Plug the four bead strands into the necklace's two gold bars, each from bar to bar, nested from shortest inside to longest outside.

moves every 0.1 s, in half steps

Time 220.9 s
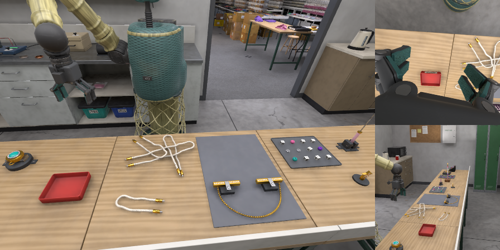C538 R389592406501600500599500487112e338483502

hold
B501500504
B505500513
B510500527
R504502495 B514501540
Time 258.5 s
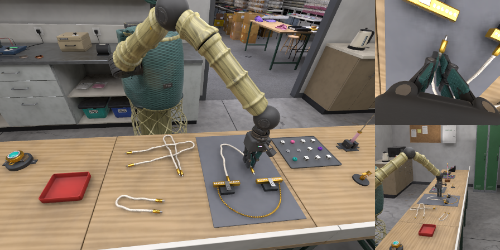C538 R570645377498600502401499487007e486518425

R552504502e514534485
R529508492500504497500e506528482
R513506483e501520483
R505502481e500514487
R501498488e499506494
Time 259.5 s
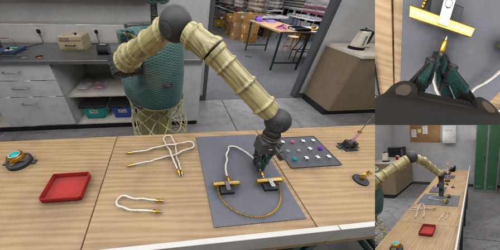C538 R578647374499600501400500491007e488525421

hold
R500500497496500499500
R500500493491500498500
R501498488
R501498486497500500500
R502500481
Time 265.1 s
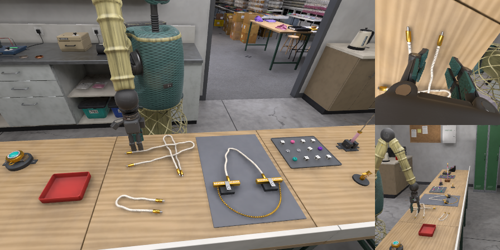C538 R444643397503600501483500599042e425474442

R494532485502498491500
R498536493
R503532502
R503524502
R499516502
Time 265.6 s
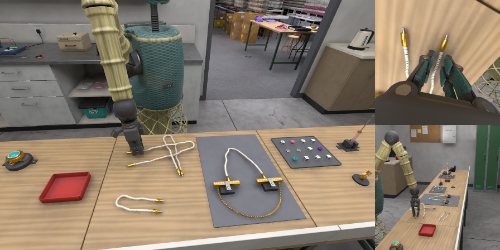C538 R443651396506600501482500598024e421480431

R498506499
hold
R502498501500500500476
hold
hold
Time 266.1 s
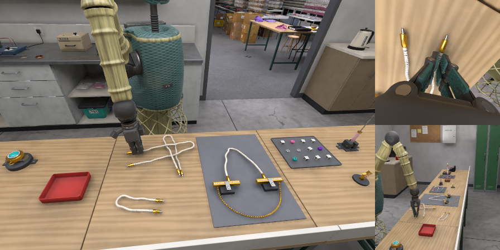C538 R443651395506600501482500598007e421480430

hold
hold
hold
hold
hold
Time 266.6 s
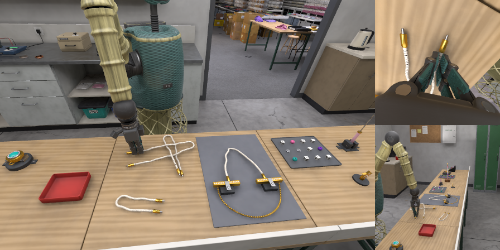C538 R443651395506600501482500598007e421480430

R507482490500496500500
R516462479500490503500
R530444460499480504500
R544438443498470506500e523482535
R551434430498464506500
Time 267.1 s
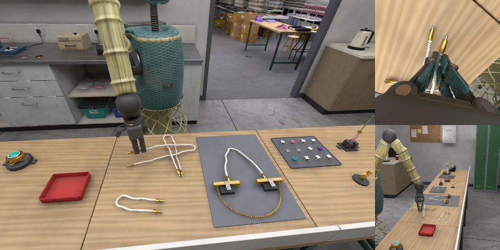C538 R450639385503600501465500594007e424476437

R553432430498464506500
R551420436498466503500
R547406445499470502500
R541392453501474498500e467480527
R539384459502476497500e461482528
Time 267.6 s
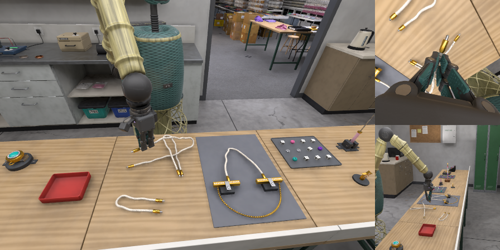C538 R463614370500600501440499580007e422473444

R538382463502476497500e460486522
R538384463502476497500e462490514
R539384462502478497500e468494506
R539384462502478497500e474498498
R539382462502476497500e479502494
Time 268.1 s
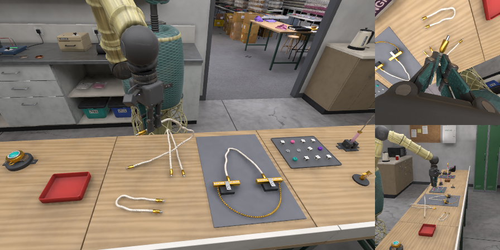C538 R474582360502600503423500564007e413470447

R539382462504476498500e487506487
R539384462504478498500e495508481
R539384462504478498500e501510478
R539384462504478498500e508514473
R538386463504478498500e516516469
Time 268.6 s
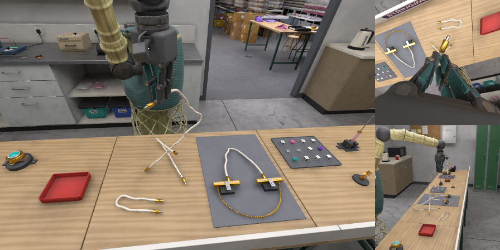C538 R484549350503600507411499546007e412472443

R537394465504478498500e523518467
R533408470504480498500e525520467
R525432477504486498500e522516474
R517458485501492498500e516512482
R508482493
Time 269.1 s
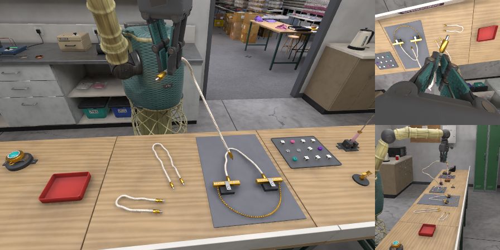C538 R490530344503599510406500534007e418476436

R501496498
hold
hold
hold
hold
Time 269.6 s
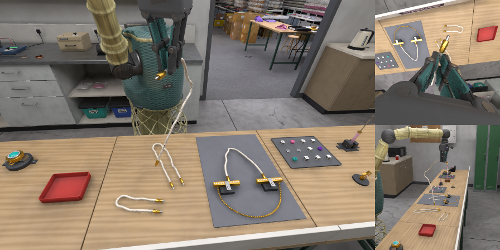C538 R490530344503599510406500534007e418476436

hold
hold
hold
hold
hold
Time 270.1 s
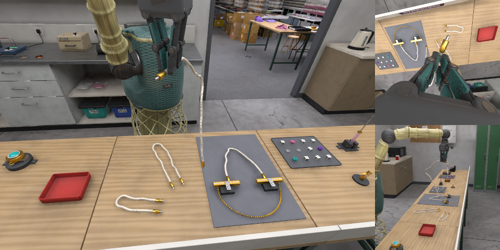C538 R490530344503599510406500534007e418476436

hold
hold
hold
hold
hold
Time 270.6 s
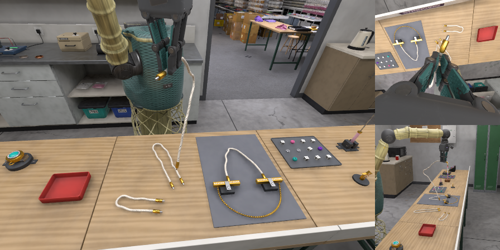C538 R490530344503599510406500534007e418476436

hold
hold
hold
hold
hold
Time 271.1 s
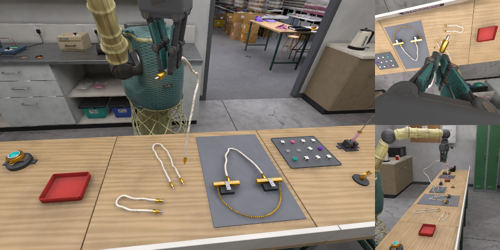C538 R490530344503599510406500534007e418476436

hold
hold
hold
hold
hold
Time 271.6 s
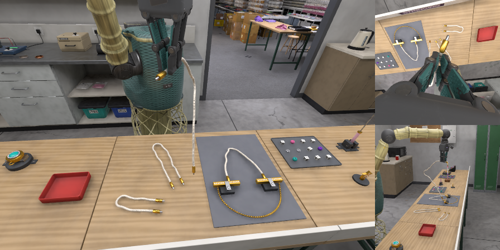C538 R490530344503599510406500534007e418476436

hold
hold
hold
hold
hold
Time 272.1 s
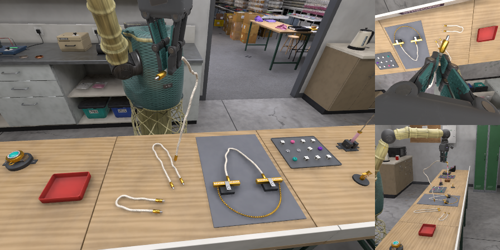C538 R490530344503599510406500534007e418476436

hold
hold
hold
hold
hold
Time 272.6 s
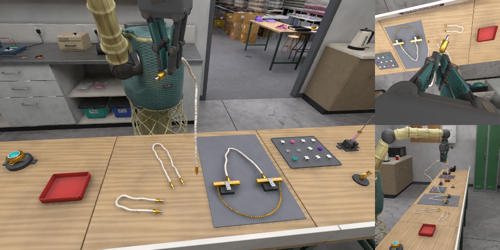C538 R490530344503599510406500534007e418476436

hold
hold
hold
hold
hold
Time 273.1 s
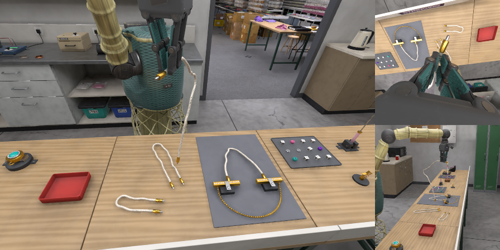C538 R490530344503599510406500534007e418476436

hold
hold
R504498501
R510498503500498500500
R519500505500496500500
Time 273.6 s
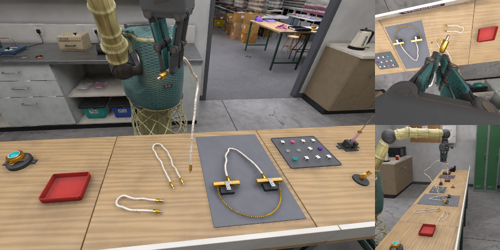C538 R491530344503600509406500533007e418477436

R525500507500494500500
R533500510500494500500
R542498512499492502500
R550498513497490500500
R559500515497490500500
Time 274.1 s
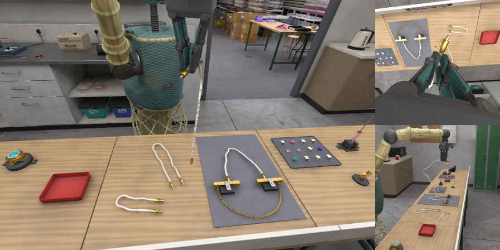C538 R502530346502600508403499526007e425478435

R567500518497488500500
R574500519497486500500
R584498521497484500500
R590498523497484500500
R595500524496482499500e566518503
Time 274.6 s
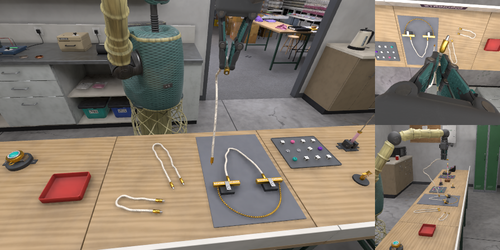C538 R524530352500600505401499512007e438481435

R593500523496482499500e566520503
R587500524496484499500e563522500
R578500519498486499500e556522500
R568500517498488499500e550524498
R561502516498488499500
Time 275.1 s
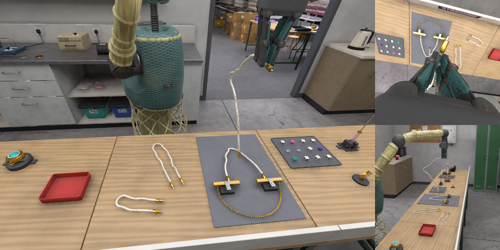C538 R545530357499600502400499498007e455487435

R552520514498490499500
R544540511498492499500
R534572508498492499500
R527596508498494499500
R518612506
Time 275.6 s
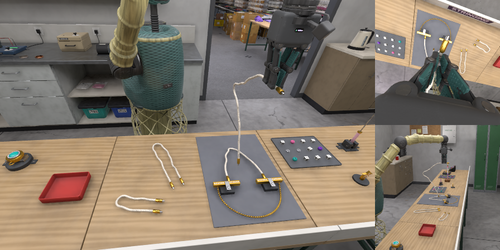C538 R556548360500600500400500491007e461491434

R509618504500498500500
R503622502
R498622503e506510489
R490620507e505506494
R483618515
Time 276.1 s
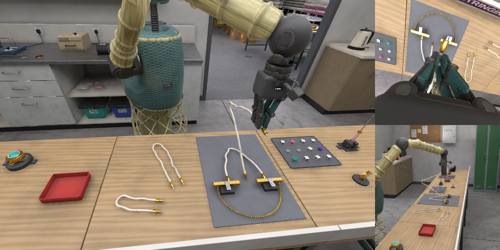C538 R555581361499600501400499491007e462494431

R473614522
R464612531
R457608537
R453604542
R450602542e494498501
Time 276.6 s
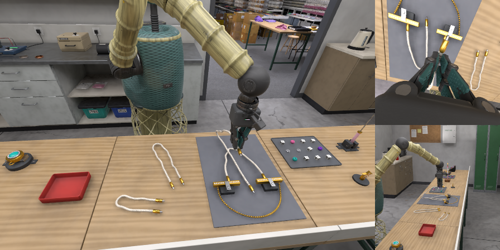C538 R544612370499600500400499491007e460493430

R451602541e500502500
R452598536500498500500e502506494
R451594528e503510487
R448584506e497518475
R449572484e492524464
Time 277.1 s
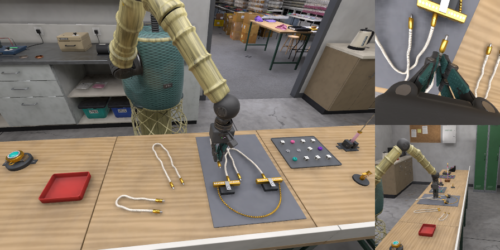C538 R531637376500600500400499490007e460496427

R465562476503498500500e498528463
R485554481e509530472
R499534482e512524481
R502512481e504514488
R501500486e499504494
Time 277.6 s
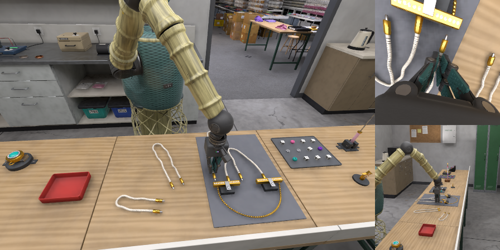C538 R528647370500600501401500489007e461502420

Re500502497
R502500501
hold
hold
hold
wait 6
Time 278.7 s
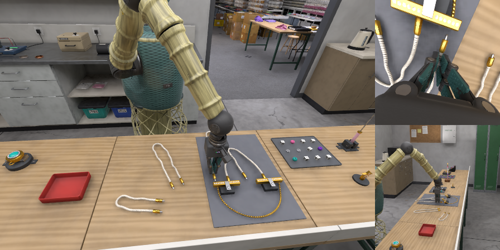C538 R528647370500600501401500489007e461503419

hold
hold
hold
hold
hold
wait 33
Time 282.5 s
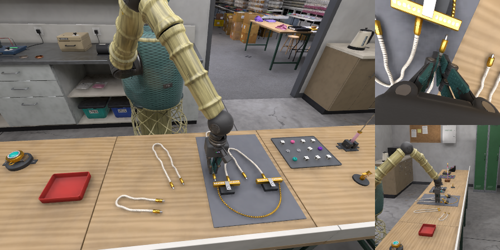C538 R528647370500600501401500489007e461503419

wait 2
R501496496497500500500
R501494488496502499500
R502496484
R502500484
R501500483
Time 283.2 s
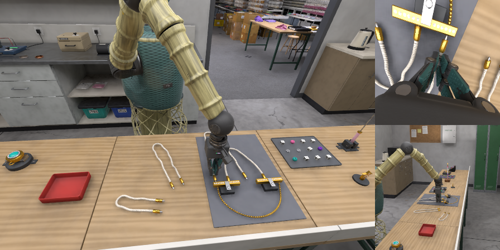C538 R528646367500600499400500490007e461503419

R502500481
R503498477
R502500471
R502500474
hold
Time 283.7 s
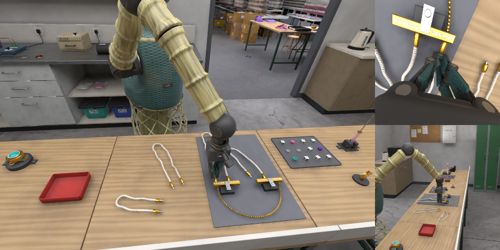C538 R529646364499600502401500490007e460506416

R500500487
R500500500
R498500506
R500500507
R498500506
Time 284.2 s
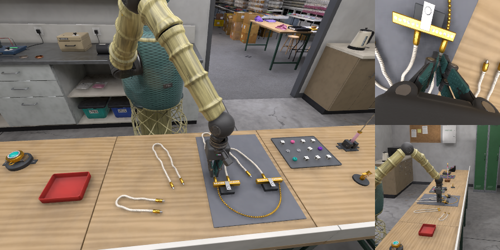C538 R528646365500600499400500490007e461504418

hold
hold
hold
R499500502502500501510
R500498503502500501507
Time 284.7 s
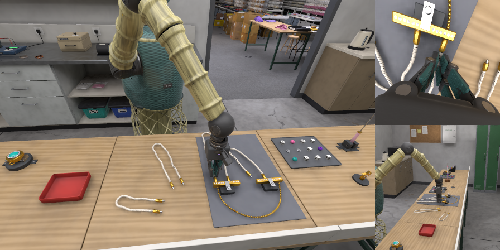C538 R528646365500600499400500490009e461503418

hold
R499494502
R500482500
R503468502
R515460507500494500500
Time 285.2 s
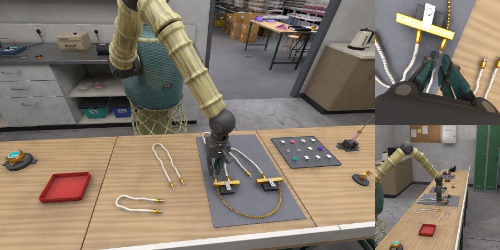C538 R529642366500600499400500490014e459502419

R531462509500488500513
R553478516502480501500
R576494523502472501519
R591504526502466501500
R598504530503464500506e550538498
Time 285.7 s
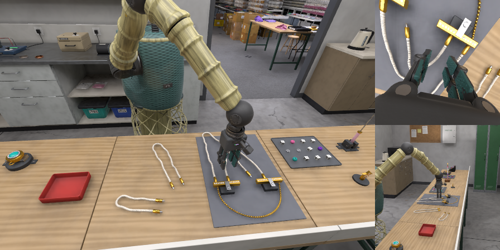C538 R545637371499600500405499469038e465505419

R589508528503470500500e550538500
R575512524502478501500
R551514516500488500500
R530514510
R512508504
